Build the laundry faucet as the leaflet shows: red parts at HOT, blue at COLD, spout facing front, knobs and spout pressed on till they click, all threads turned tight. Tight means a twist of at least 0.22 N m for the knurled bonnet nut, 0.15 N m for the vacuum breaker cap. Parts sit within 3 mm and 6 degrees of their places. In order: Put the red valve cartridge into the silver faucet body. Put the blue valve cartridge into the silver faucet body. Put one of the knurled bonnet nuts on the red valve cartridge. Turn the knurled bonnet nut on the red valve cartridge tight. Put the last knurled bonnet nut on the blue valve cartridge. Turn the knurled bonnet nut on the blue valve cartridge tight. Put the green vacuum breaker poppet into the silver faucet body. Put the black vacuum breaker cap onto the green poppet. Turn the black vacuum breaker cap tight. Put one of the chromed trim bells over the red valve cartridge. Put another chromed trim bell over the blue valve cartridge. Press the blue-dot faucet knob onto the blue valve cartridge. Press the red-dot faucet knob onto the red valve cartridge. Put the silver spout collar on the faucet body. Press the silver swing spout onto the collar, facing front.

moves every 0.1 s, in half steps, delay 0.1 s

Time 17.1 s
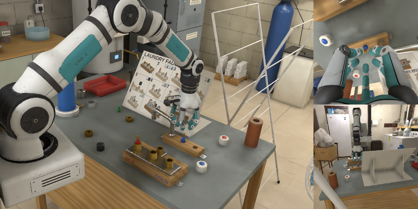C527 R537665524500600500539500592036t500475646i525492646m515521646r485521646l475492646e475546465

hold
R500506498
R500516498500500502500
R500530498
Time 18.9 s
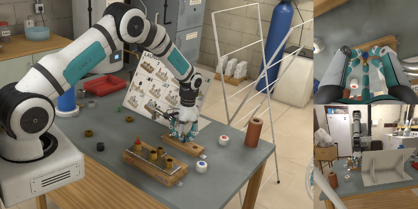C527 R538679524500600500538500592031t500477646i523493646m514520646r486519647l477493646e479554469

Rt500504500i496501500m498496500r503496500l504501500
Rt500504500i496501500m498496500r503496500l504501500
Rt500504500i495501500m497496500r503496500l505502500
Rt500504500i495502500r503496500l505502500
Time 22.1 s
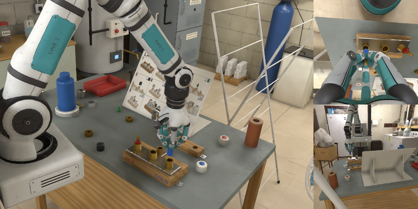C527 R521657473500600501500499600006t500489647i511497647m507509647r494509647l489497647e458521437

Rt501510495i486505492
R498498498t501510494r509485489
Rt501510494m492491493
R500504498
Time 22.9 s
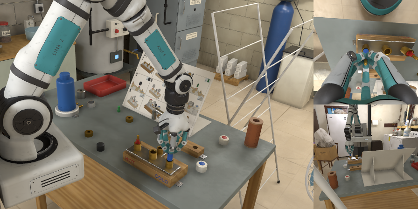C527 R521661473500600500500500600007t500489647i511497647m507509647r494509648l489497647e461523439

R498526498
R498522498
R498516498t501510495m492492494r510484489l515505491
R500508498t501510495
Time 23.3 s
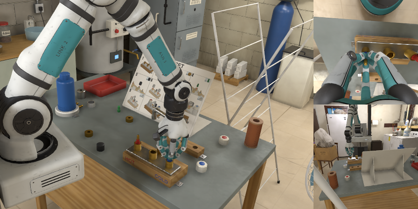C527 R521667473500600500500500600007t500489647i511497647m507509647r494509648l489497647e465525441

R500502498t501510494
Rt501510494
Rt501510494r511484488
Rt501510494
Rt501505497i493502496m496496497r506492494l508502495
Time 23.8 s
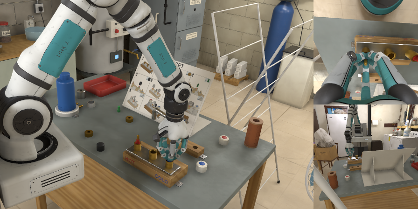C527 R521668473500600500500500600007t500489647i511497647m507509647r494509648l489497647e465526441

Rt500500501i499500500m499500500r500499500l501500500
Rt500499500i501500500m500501500r499500500l499500500
Rm501501500r499500500
Rt500499499i501500499r500500499l499500499
Rm501501499r499501499
Rt500495499i505498499m503504499r497504499l495498499
R498498498t500492500i509497500m504506500r494508499l493497500
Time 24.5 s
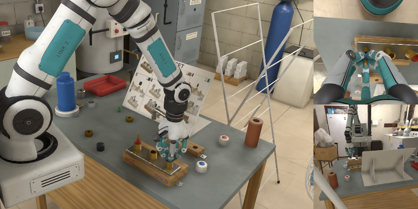C527 R521668473500600500500500600012t500486647i513497647m508511647r492511648l487496647e466526441

Rt500490500i510496500m505508500r493508500l491496500
Rt500489500i510496500m506509500r493509500l490496500
Rt500489500i510496500m507509500r494508500l489496500
Rt500489500i511496500m507510500r494509500l489497500
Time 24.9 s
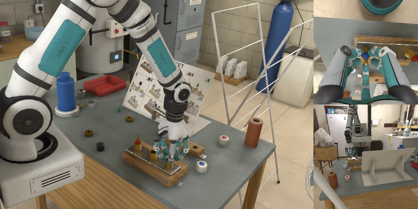C527 R521668473500600500500500600034t500474646i523493647m514520647r485520647l477492646e465526441

Rt500492500i509497500m506508500r495507500l491497500
hold
hold
hold
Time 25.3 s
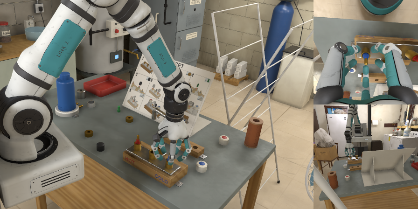C527 R521668473500600500500500600054t500465646i533489647m521528647r480528647l467489646e465526441

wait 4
R498488498
R498470498
R498456500503500495500
R496450501509500485500
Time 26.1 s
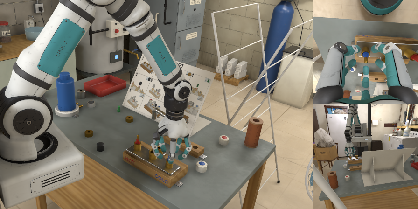C527 R521665473500600500500500600055t500465646i534489647m521529647r480528647l467489647e464525440

R493452505513498478500
R489460512515496475500
R487468522518496473500
R484476527520494471500
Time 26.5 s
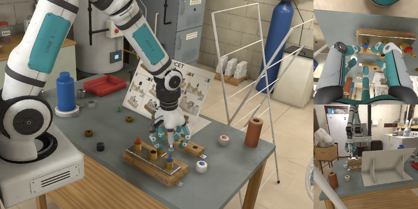C527 R520655475514599509498492600055t500465646i534489647m521529647r480528647l467489647e452518435

R481482533520490471500
R478486536520488473500
R478488538519490477500
R481492533514492480500
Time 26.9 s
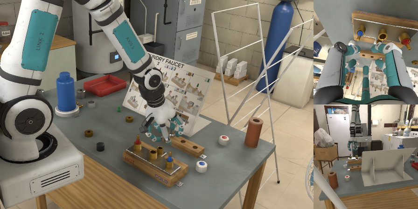C527 R517651483533591524488479597055t500465646i534489647m521529647r480528647l467489647e443515431

R482496531511490484500
R478494536513488484500
R471492551518486481500
R465494564521482478500
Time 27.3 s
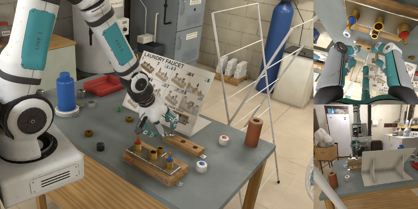C527 R513650491543583535478472593055t500465646i534489647m521529647r480528647l467489647e441514432

R461496572521478478500
R458498577518476479500
R454502585516474481500
R454506589511472484500
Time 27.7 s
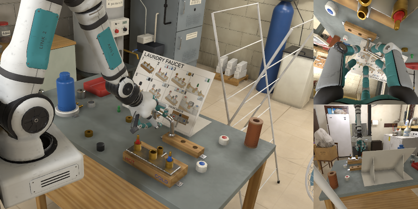C527 R505648508549569553459464584055t500465646i534489647m521529647r480528647l467489647e442516438

R454512589509472485500
R456518589505470487500
R456526589498470487500
R460530588492472490500
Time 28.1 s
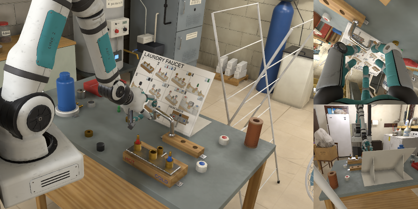C527 R496651528544560567439466571055t500465646i534489647m521529647r480528647l467489647e445521450

R462534586485474493500
R465534583480474496500
R469532573476476499500
R475528564473478501500
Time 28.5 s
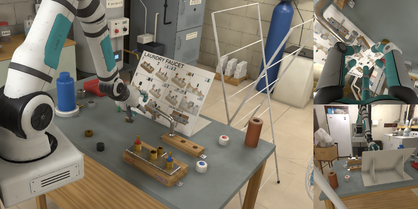C527 R487658548534565568424477560055t500465646i534489647m521529647r480528647l467489647e445527463

R478524557471480502500
R482520551469482504500
R487516544466484505500
R490514539466486507500
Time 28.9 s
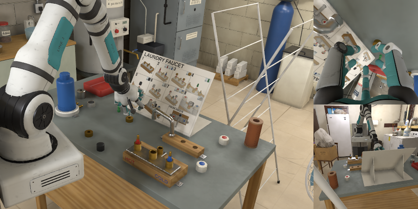C527 R482665561523579556415488552055t500465646i534489647m521529647r480528647l467489647e445533470

R489514533468486508500
R490514529468486508500
R493512523466488507500
R496510518465488509500
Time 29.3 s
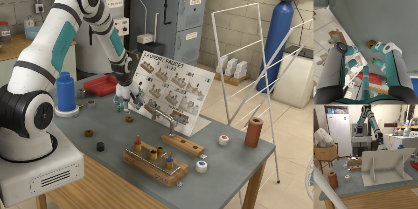C527 R480669569513592537411495545055t500465646i534489647m521529647r480528647l467489647e446540478

R497510514467488510500
R498512512467490510500
R498510508469490510500
R500514502474492509500
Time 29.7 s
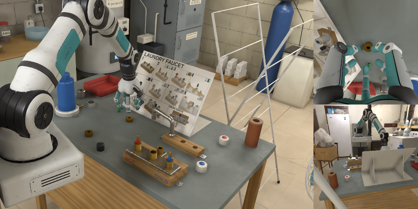C527 R479672572504599513407499538055t500465646i534489647m521529647r480528647l467489647e448550486

R500526498485496505500
R498532498
R498520498
hold
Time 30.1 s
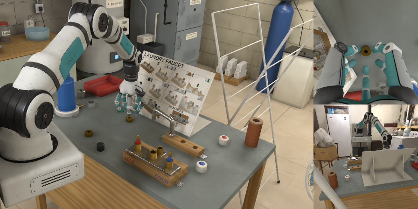C527 R479678573500600500406500534055t500465646i534489647m521529647r480528647l467489647e450560491

hold
R499510496
R498526498
R498534498
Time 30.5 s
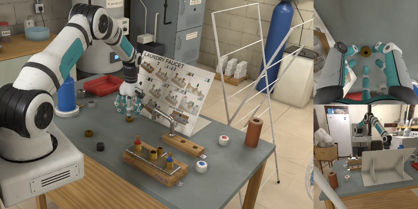C527 R479680572500600500406500534055t500465646i534489647m521529647r480528647l467489647e450561492

R498534498
R498528498
R500520498
R500508498
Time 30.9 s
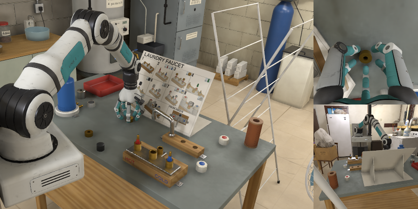C527 R479687573500600500406500534055t500465646i534489647m521529647r480528647l467489647e450565494

hold
hold
Rt500502500i498501500m499499500r501498500l501501500
Rt500505500i495502500m497496500r503495500l504502500
hold
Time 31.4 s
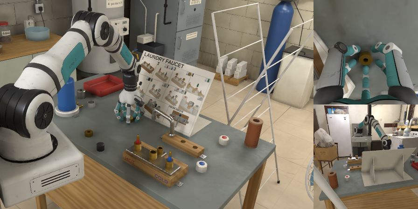C527 R479689573500600500406500534054t500465646i533489647m521529647r480528647l467489647e451566494

Rt500505500i495501500m497496500r503496500l505501500
Rt500505500i495501500m497496500r503496500l505501500
Rt500505500i495501500m497496500r503496500l505501500
Rt500505500i495502500m497496500r503495500l505502500
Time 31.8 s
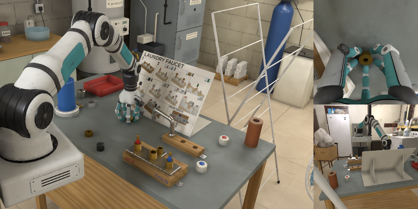C527 R479689573500600500406500534042t500471646i528491647m518524647r483523647l472491647e451566494

Rt500505500i495502500m497496500r504495500l505502500
Rt500505500i495502500m497496500r504495500l505502500
Rt500499500i499500500m497496500r501500499l505502500
Rt500502499i497501499m499498499r503496498l502501499
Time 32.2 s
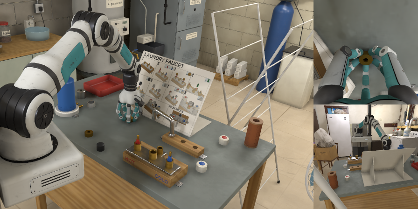C527 R479688573500600500406500534033t500476647i523492648m514520647r486520648l477493647e451566494

Rt500506497i491503496m496494496r506491495l507502496
Rt500511495i486505493m492490493r509487493l512504493
Rt500512494i483505491m491487492r511485491l515505492
R501494496r510485491
R501478496m492488493
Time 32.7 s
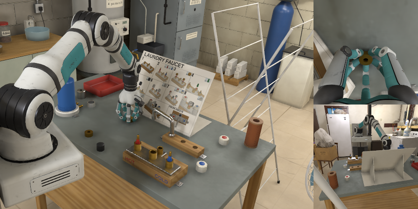C527 R479689573500600500406500534030t500477646i522493647m513518646r487519647l478493646e451566494

R501460496502498498500
R500452490507488495500
R502456480513478495500
R505458466518474491500
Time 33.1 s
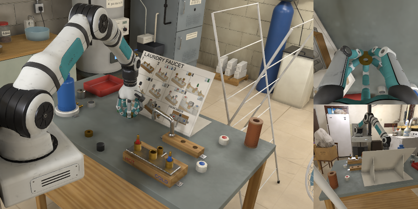C527 R479681572502600504404501528030t500477646i522493647m513518646r487519647l478493646e450560492

R509460453520472490500
R512460441519470487500
R516460432517470485500
R518460422515470485500
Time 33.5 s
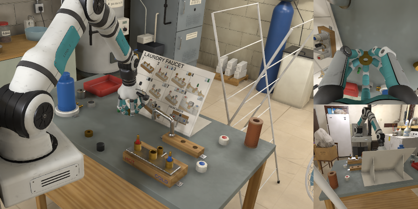C527 R481673561508598519400507507030t500477646i522493647m513518646r487519647l478493646e448544481

R517460414512470482500
R519460406506468481500
R520462402501468484500
R520464398492468488500
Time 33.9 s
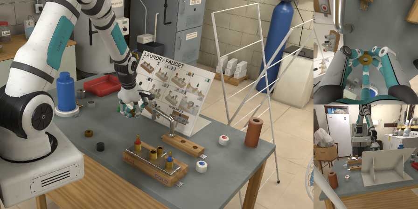C527 R485664543515594529403520485030t500477646i522493647m513518646r487519647l478493646e446530466

R519464396485468491500
R516464397480470496500
R514466399475474501500
R514464399472476507500t500511495i483503492r509485492
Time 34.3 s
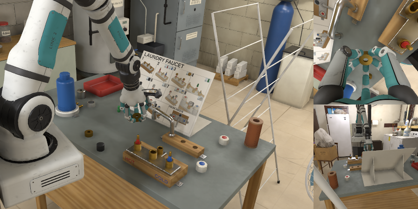C527 R489657521513596523411522461030t500477646i522493647m513518646r487519647l478493646e444521451

R514462401469476510500
R513474413473476513500
R510492431477480514500
R506516460484488509500
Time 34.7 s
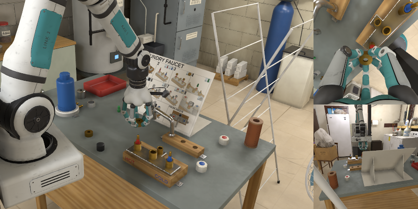C527 R491651500503600505419506442030t500477646i522493647m513518646r487519647l478493646e443517442

R503532486
R501526496
hold
R500498498500500500500
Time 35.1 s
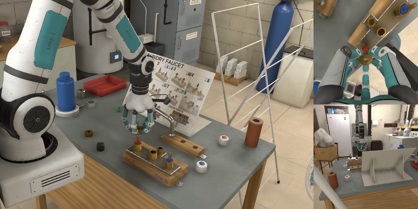C527 R492657497500600500421500439030t500477646i522493647m513518646r487518647l478493646e446519444

R500496498
R500500498
R498510498
R498524498500500502500m492490494r508485492
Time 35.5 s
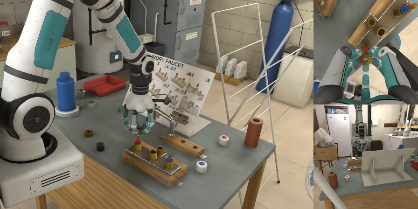C527 R492657497500600500421500439030t500477646i522493647m513518646r487518647l478493646e447519445

R498532498
R498534498
R499534496
R499532496
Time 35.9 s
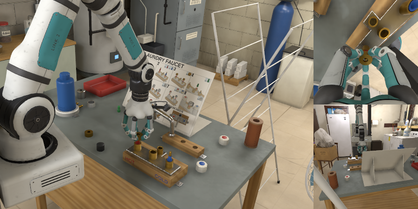C527 R491664498499600500421499439030t500477646i522493647m513518646r486518647l478492646e450522449

R501524496
R500516498
R498508498
hold
